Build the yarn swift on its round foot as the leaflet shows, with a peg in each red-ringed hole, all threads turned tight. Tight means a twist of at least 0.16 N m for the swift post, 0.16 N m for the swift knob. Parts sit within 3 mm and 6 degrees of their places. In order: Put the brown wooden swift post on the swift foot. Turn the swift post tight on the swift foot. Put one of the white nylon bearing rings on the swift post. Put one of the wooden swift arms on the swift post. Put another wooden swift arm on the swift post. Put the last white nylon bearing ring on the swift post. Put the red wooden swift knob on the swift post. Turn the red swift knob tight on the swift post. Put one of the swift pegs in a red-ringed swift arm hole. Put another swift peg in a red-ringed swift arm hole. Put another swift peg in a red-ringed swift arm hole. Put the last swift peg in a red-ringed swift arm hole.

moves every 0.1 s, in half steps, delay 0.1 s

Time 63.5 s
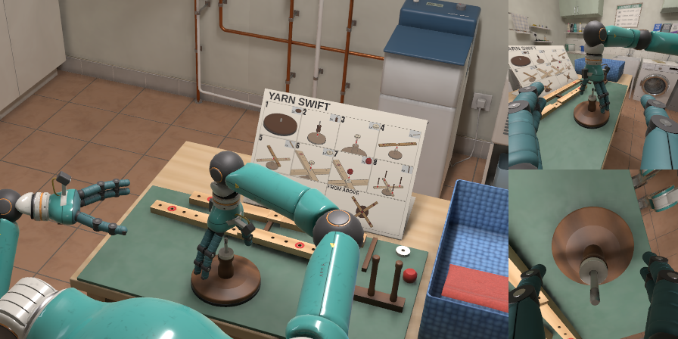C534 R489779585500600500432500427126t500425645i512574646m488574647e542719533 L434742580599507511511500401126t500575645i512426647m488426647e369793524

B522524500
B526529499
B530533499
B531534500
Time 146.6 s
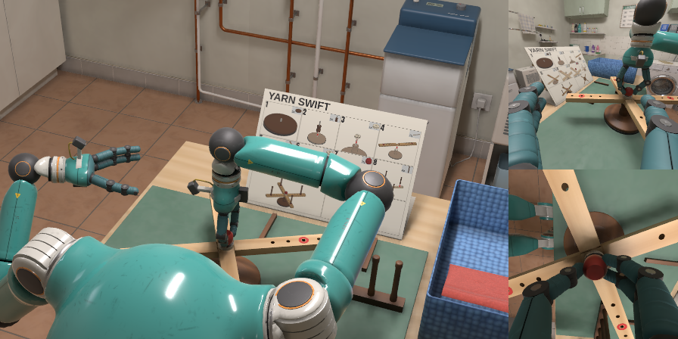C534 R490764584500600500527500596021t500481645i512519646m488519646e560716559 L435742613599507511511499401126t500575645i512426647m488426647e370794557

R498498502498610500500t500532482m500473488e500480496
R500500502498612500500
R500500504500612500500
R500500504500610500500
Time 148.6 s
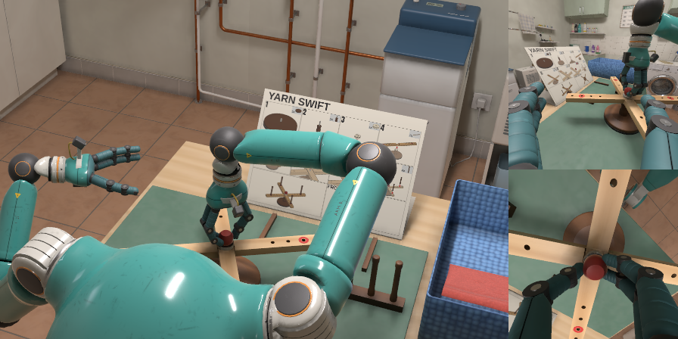C534 R490764585500600500404500471020t500481645i512519646m488519646e558696554 L435742613599507511511499401126t500575645i512426647m488426647e370794557

R500498498500540500500t500501500i500499500m500499500
R498500500500510500500t500498500i500501500m500501500
R500500500t500498500i500503500m500502500
Rt500497499i500504499m500503499
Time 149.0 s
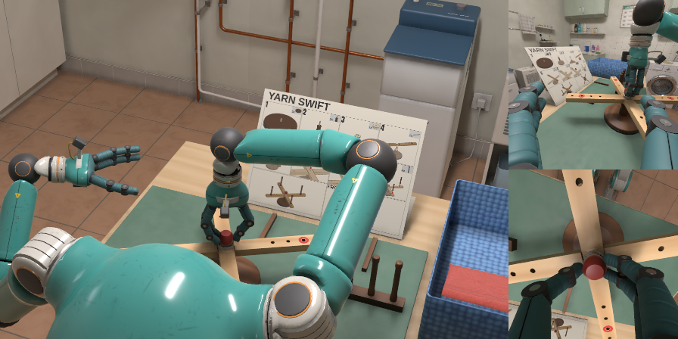C534 R490764584500600500400500499025t500479645i512521647m488521647e558694553 L435742613599507511511499401126t500575645i512426647m488426647e370794557

hold
Rm500502500
Rt500499500i500501500m500502500
R500500500500476500500t500499501
R500500502500436500500t500498501m500501500
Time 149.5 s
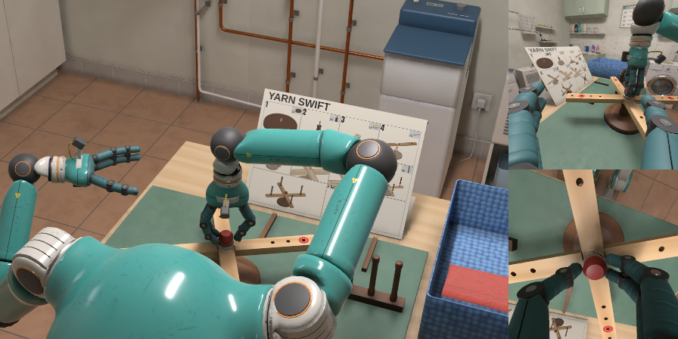C534 R490764584500600500400500499030t500476644i512524646m488523646e558694553 L435742613599507511511499401126t500575645i512426647m488426647e370794557

R498500502500408500500
R498500502500398500500
R498500502500394502500
R500500502502394502500e504516504
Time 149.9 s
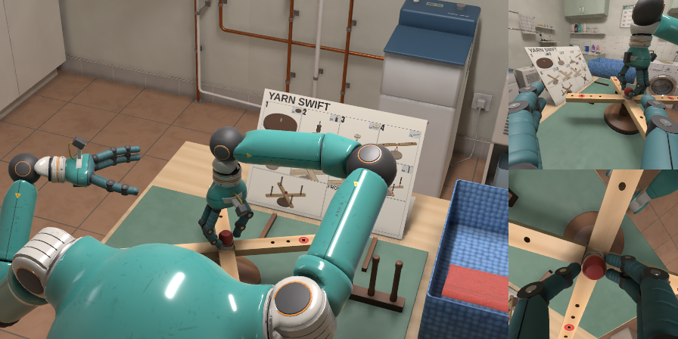C534 R490764585500600500418500442032t500475645i512525646m488524646e559698555 L435742613599507511511499401126t500575645i512426647m488426647e370794557

R500500502502396500500
R498500500502396500500
R498500500500396500500
R500500500500396500500
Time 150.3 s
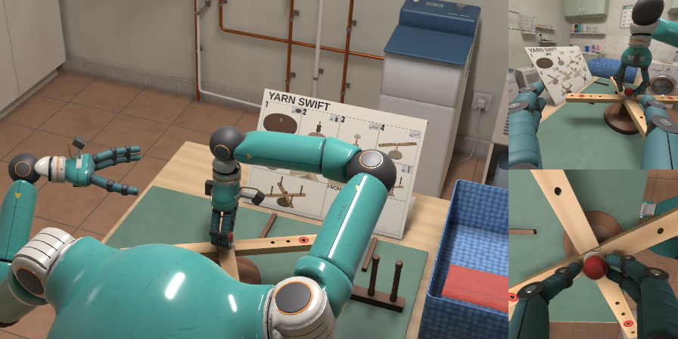C534 R490764585500600500483500401033t500475645i512525646m488524646e559702556 L435742613599507511511499401126t500575645i512426647m488426647e370794557

R498500500502396500500
R498502498502396500500e500514504
R498500498500396502500
R498500498500396502500
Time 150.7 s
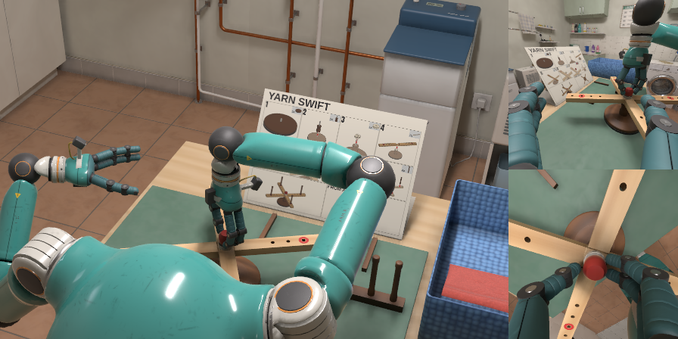C534 R489764585500600500558500419033t500475645i512525646m488524646e559706557 L435742613599507511511500401126t500575645i512426647m488426647e370794557

R500500500502396500500
R500500500502396500500
R500500498500394500500t500505500i500496500m500496500e500508502
R500500498500396500500
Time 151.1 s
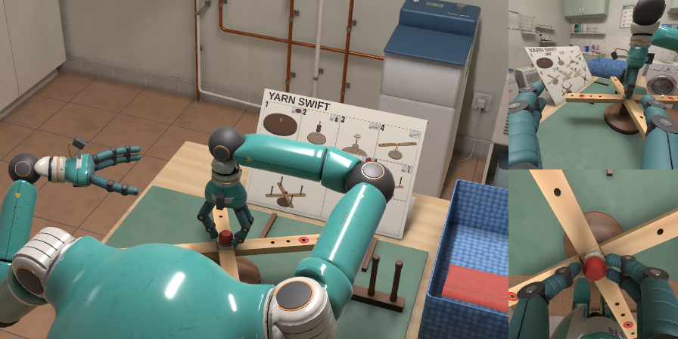C534 R489764585500600500599500484033t500475645i512525646m488524646e560710558 L435742613599507511511499401126t500575645i512426647m488426647e370794557

R500500498500420500500t500505500m500496500
R500502498500460500500t500499500i500496500m500501500
Rt500501499i500501500m500501500
Rt500513495i500492497m500491497
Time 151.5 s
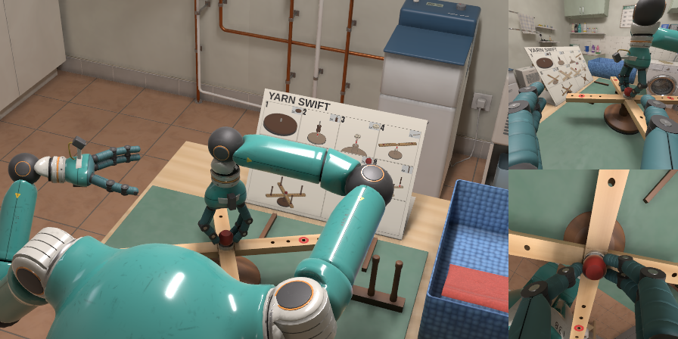C534 R489764584500600500592500539026t500478646i512521646m488522646e559712559 L435742613599507511511499401126t500575645i512426647m488426647e370794557

Rt500524490i500484494m500482494
Rt500517494i500488496m500487496
Rt500518493i500487496m500486496
Rt500521491i500485495m500484495
Rt500523490i500483494m500482494
R502498502t500524489i500482494m500481493
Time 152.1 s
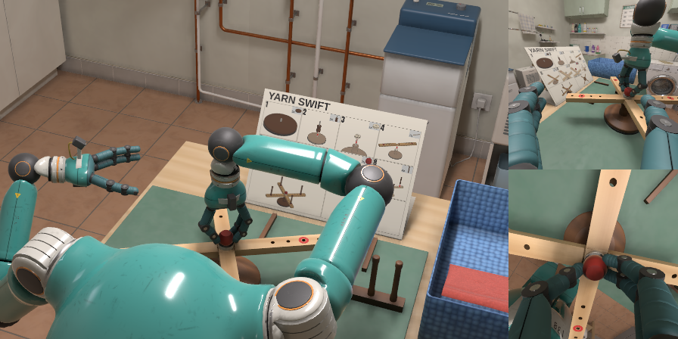C534 R489764584500600500592500539022t500480645i512520645m488520646e559712559 L435742613599507511511499401126t500575645i512426647m488426647e370794557

hold
Rt500526487i500481493m500480492
Rt500529485i500478491m500477491
Rt500532483i500476490m500475489
R502498500500506500500
R500498502500540500500
R500498502500578500500
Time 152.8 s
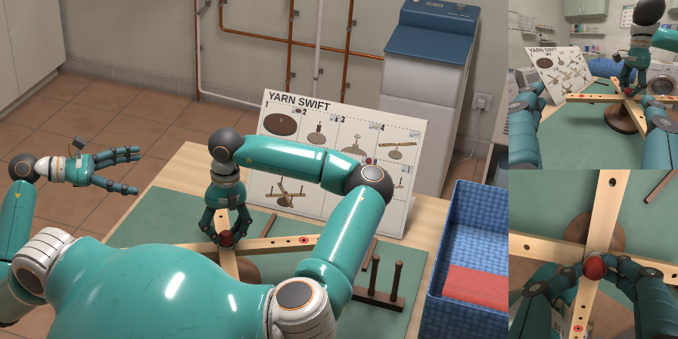C534 R489764584500600500593500538021t500481645i512519646m488519646e559712559 L435742613599507511511499401126t500575645i512426647m488426647e370794557

R502498502500596500500
R502498502500600500500
R502498502500600500500
R502498502500600500500
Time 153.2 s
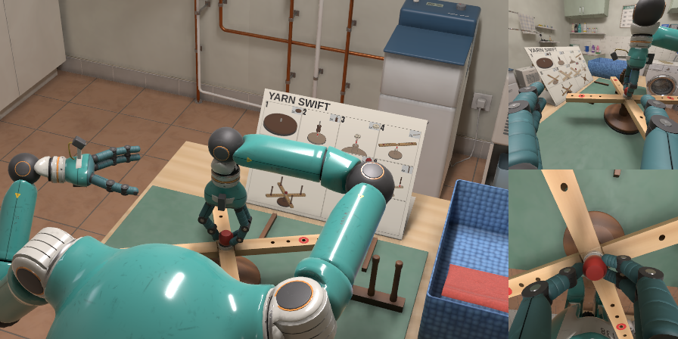C534 R489764584500600500597500474021t500481645i512519646m488519646e560710558 L435742613599507511511499401126t500575645i512426647m488426647e370794557

R502498502498598500500e496478496
R502498502498598500500
R502498502500600500500
R502498502500598500500
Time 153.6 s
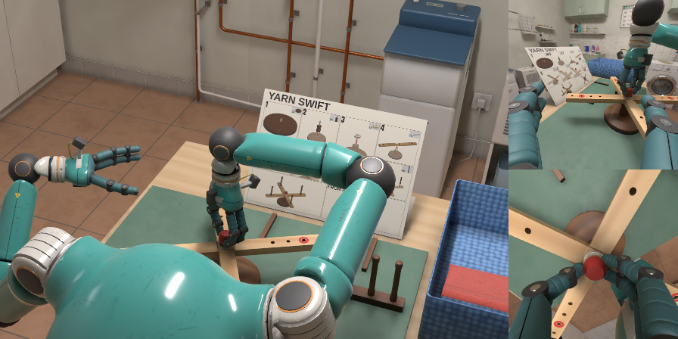C534 R489764585500600500553500415021t500481645i512519646m488519646e559706557 L435742613599507511511499401126t500575645i512426647m488426647e370793557

R502498502498598500500
R502498500498594498500
R502498500500574498500
R502498500500552500500
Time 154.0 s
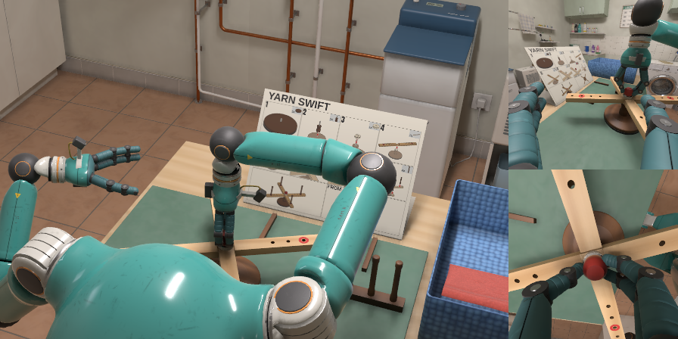C534 R490764585500600500483500401021t500481645i512519646m488520646e559703556 L435742613599507511511499401126t500575645i512426647m488426647e371794557

R502500500500540500500
R502500500500538500500
R502500500500540500500
R502500500500538500500
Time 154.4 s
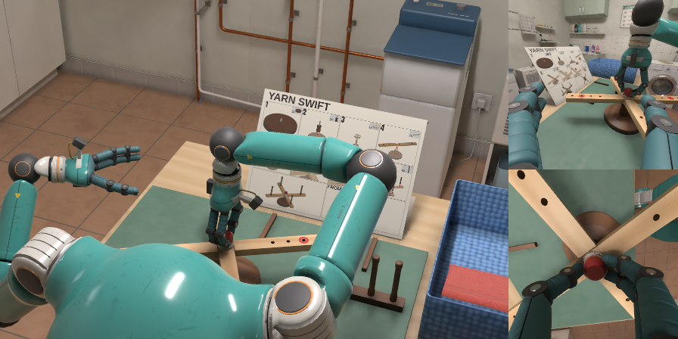C534 R490764585500600500451500413021t500481645i512519646m488520646e559701556 L435742613599507511511499401126t500575645i512426647m488426647e371793557

R500500500500524500500
hold
hold
Rt500524489i500481493m500480492
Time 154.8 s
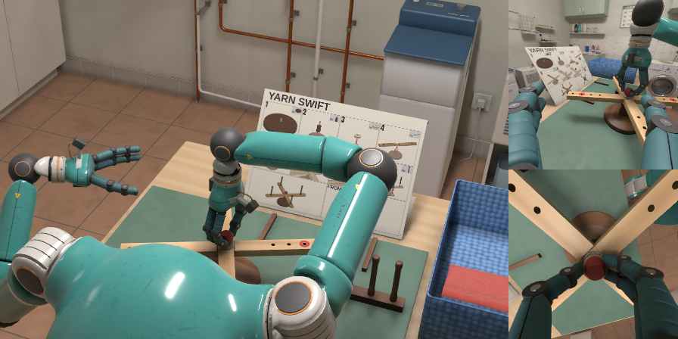C534 R490764585500600500437500423021t500481645i512519646m488520646e559700556 L435742613599507511511499401126t500575645i512426647m488426647e371793557

Rt500508497i500493498m500493498
Rt500499500i500501500m500501500
Rt500498500i500502500m500502500
Rt500497500i500503500m500503500
Rt500496500i500504500m500503500
Rt500491500i500509500m500508500
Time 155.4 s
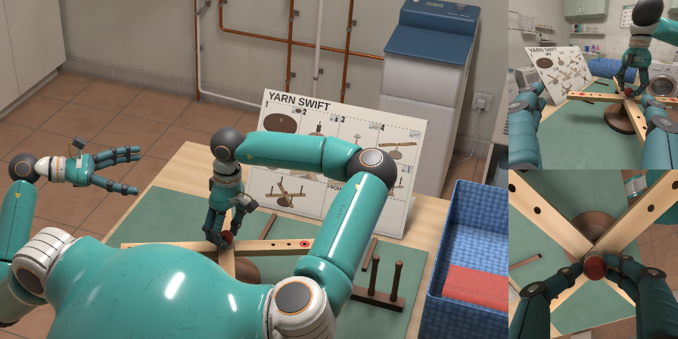C534 R490764585500600500436500423028t500478645i512523646m488523646e559700556 L435742613599507511511499401126t500575645i512426647m488426647e371794557

Rm500506500
Ri500505500
hold
R500498500m500501500
R500484500
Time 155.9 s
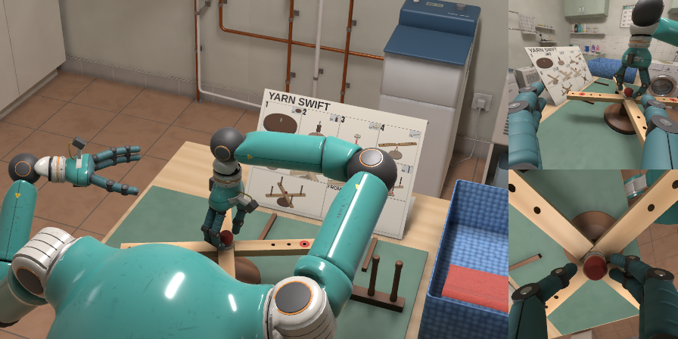C534 R490764585500600500436500423043t500469645i512530646m488529646e559700556 L435742613599507511511499401126t500575645i512426647m488426647e370794557

R500470500
R500462500e496478494
R500466500e494476492
R500480500
